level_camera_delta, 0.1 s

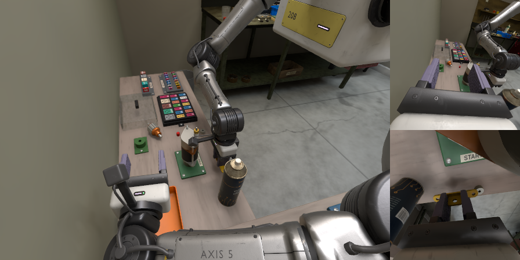R 103 528 413, 0 100 0, -28 0 96, 26. L -98 323 241, -15 0 99, 99 0 15, 62. Base. Camera 591, 2 69 73, 100 -3 0

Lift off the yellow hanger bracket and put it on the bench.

R500532500500500500474 L500500500
